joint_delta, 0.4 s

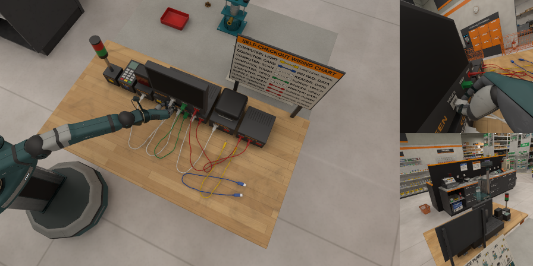R joints -49 71 33 8 72, 626 704 984, 1 88 -48, 100 -1 -1, 2, tips 17 35 124, 17 60 126, 7 44 68. Torso joints 570. Base. Camera 997 258 2088, -15 31 -94, 91 42 0

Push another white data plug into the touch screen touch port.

R499501491507500498t499510497i500489497m500500495 B500500500
